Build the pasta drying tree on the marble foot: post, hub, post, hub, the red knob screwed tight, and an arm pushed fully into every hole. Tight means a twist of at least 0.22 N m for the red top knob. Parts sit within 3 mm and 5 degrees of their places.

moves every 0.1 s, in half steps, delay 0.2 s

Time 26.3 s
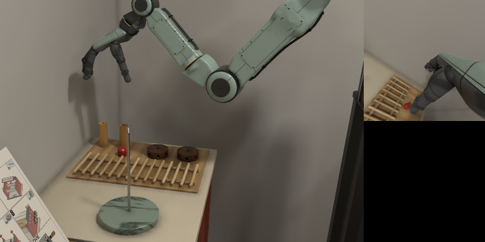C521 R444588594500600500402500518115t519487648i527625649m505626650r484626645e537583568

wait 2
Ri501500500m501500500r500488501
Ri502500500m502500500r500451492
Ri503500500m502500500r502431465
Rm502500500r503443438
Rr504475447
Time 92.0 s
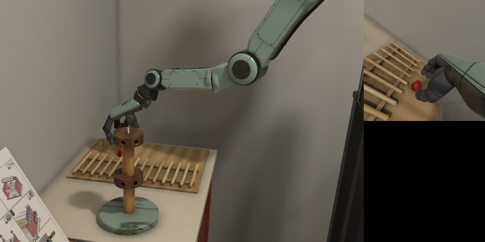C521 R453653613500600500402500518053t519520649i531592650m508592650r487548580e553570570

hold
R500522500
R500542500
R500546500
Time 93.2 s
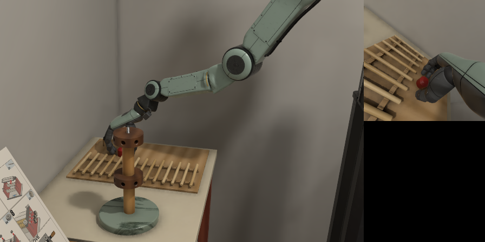C521 R453663613500600500402500518052t519521649i531591650m508592650r487548580e549567572

Rt500505500i500495500m500495500
Rt500504500i500495500m500495500
Rt500504500i500495500m500495500
Rt500504500i500495500m500495500
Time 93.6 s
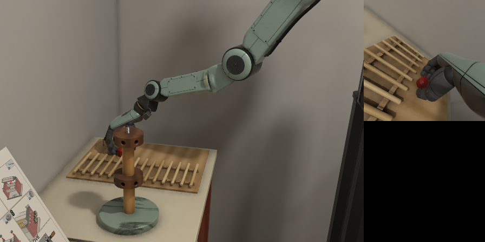C521 R453663613500600500402500518039t520527649i531585650m508585650r487548580e549567572

Rt500505500i500495500m500495500
Rt500505500i500495500m500495500
Rt500505500i500495500m500495500
Rt500501500i500499500m500499500
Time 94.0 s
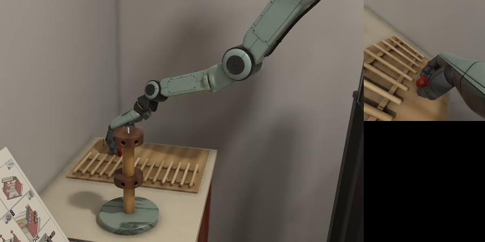C521 R453663613500600500402500518028t520532649i531579650m508579650r487548580e549567572

Rt500511497i499496499m500495498r500500498
R500498500t502522493i499491497m500491496r500500496
R500486500t502529490i498487495m499487494
R498472500t502526491i498487496r500500496
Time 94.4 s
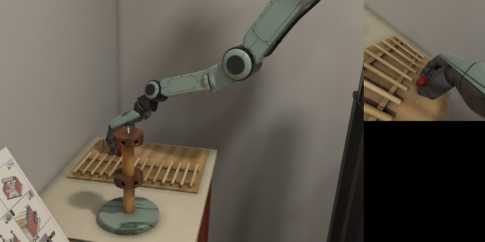C521 R453663613500600500402500518025t520533649i530577650m508578650r487549579e549567572

R500466500t502527491i498486496m499485494r500500497
R500470498r500500497
R500482500r500500497
R500494500
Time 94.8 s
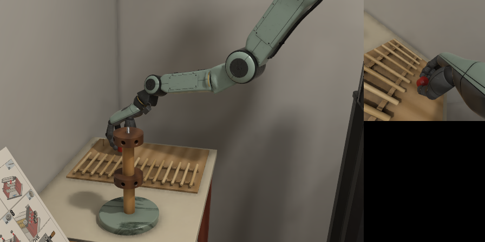C521 R453657613500600500402500518023t520535648i531577650m507577650r487549574e551569571

Rr500501497
hold
R500496498500498500500r500501497
R501478486500492500500
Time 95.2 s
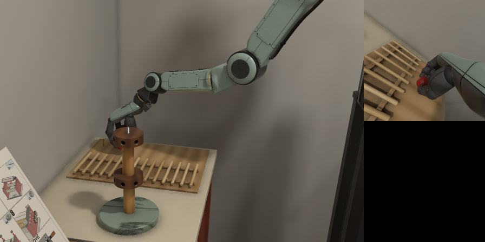C521 R453655613500600500402500518023t520535648i531577650m507577650r487549570e552570570

R506460468500486500500r500501498
R509444447500478500500
R511434429498474500500
R511430420499472498500
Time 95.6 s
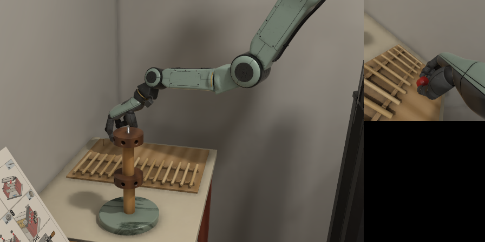C521 R454648606500600500400500508023t520535648i531576650m507577650r487551568e557573566

R509430418499470498500
R509430418499470498500
R509432418499470496500
R509432418499468496500
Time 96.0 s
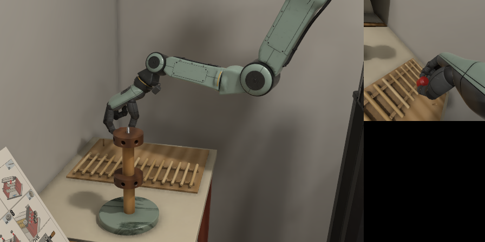C521 R456634591500600501401500489023t520535648i531576650m507577650r487551567e561576561

R512432416497468497500
R512432416497470497500
R514434417498468500500
R514436415498468500500
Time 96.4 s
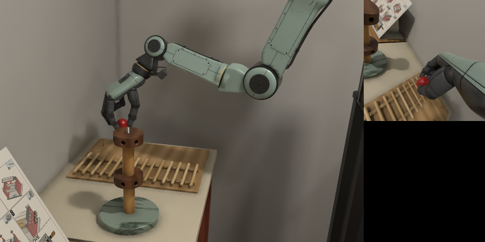C521 R459617571502600501407502464023t520535648i531576650m507577650r487551567e563577556

R515438411496468499500
R516440409496470501500
R516444409496470501500
R518450408496470501500
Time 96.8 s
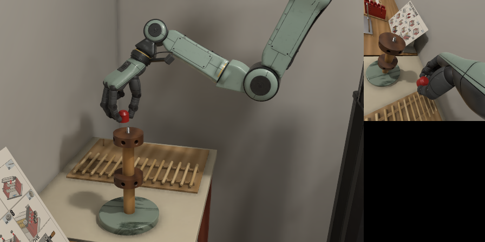C521 R462605554501600501416501445023t520535648i531576650m507577650r487551567e562577554

R519454406496470501500
R521458402496470501500
R521464402498472500500
R519476412498476500500
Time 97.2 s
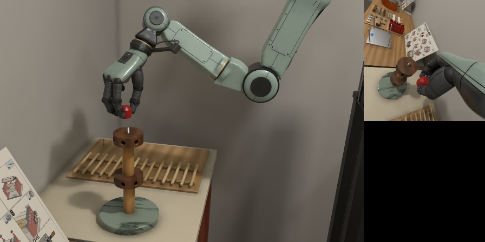C521 R467593531499600499432498426023t520535648i531576650m507577650r487551567e559576548

R515490430496480499500
R509510461496486499500
R503524488
R500520500
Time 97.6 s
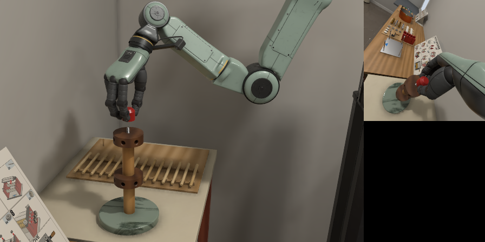C521 R470591516499600498444498417023t520535648i531576650m507577650r487551567e558576545

hold
hold
hold
R498502500501502502500
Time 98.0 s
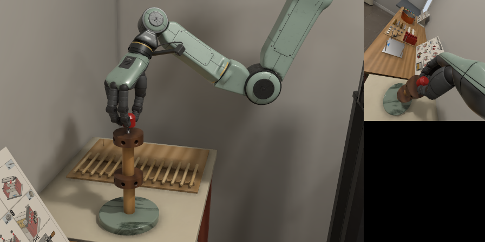C521 R470594516500600497444498417023t520535648i531576650m507577650r487551567e559576545

R496506499
R498508500
R500510500
R500512500
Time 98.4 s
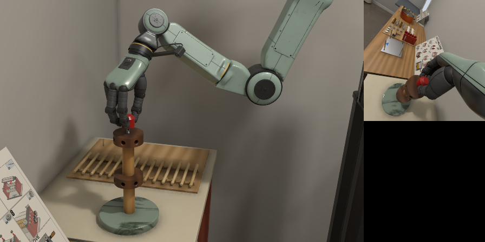C521 R470595516499600498444498417023t520535648i531576650m507577650r487551567e560576544

R500512500
R500506500500500502500
hold
hold
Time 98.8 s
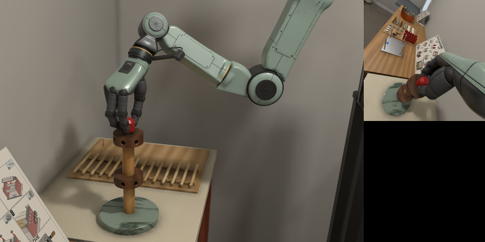C521 R469597516498600498444497417023t520535648i531576650m507577650r487551567e561577544

R500504500
R500508500
hold
R498502500
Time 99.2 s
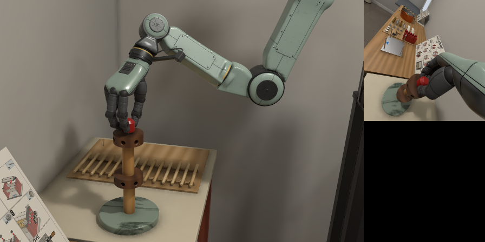C521 R470598516498600498444497417023t520535648i531576650m507577650r487551567e561577544

hold
hold
R498502500502510499500
R498502500503522497500
R499504498503542497500
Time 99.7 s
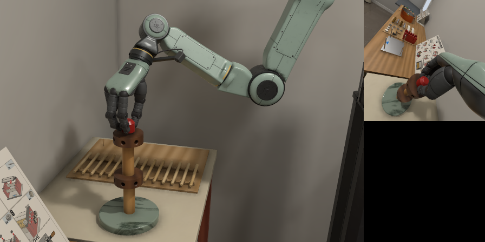C521 R470598516498600499441498419023t520535648i531576650m507577650r487551567e562577544

R498504500502560499500
R500504500500568500500
R500504500500572500500
R498504500502572500500
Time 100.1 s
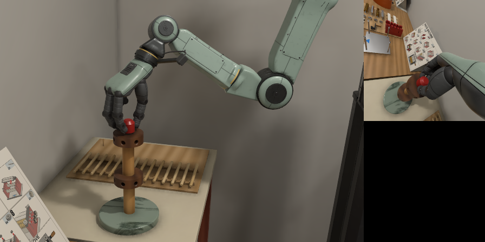C521 R470598516500600500414500448023t520534648i531576650m507577650r487551567e569579542

R498504500502572500500
R500504500500574500500
R500504500500574500500
R498504500502574499500
